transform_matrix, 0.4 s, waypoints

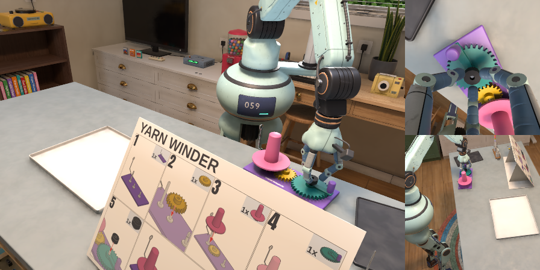R 528 130 60, 1 0 -100, -15 -99 0, 28, tips 0 -22 146, 19 10 146, -19 12 146. Base. Camera 1210 -110 515, -88 -8 -47, -11 99 4
matrix: 0.988 -0.153 0.007 0.528 -0.153 -0.988 0.001 0.130 0.007 -0.002 -1.000 0.060; gripper: 0.028; thumb: 0.000 -0.022 0.146; index: 0.019 0.010 0.146; middle: -0.019 0.012 0.146
base: 0.000 0.000 0.000

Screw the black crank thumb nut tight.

matrix: 0.802 0.597 0.005 0.528 0.597 -0.802 0.004 0.130 0.007 0.000 -1.000 0.056; gripper: 0.034; thumb: 0.000 -0.024 0.146; index: 0.022 0.013 0.147; middle: -0.020 0.013 0.146
base: -0.001 0.000 0.000
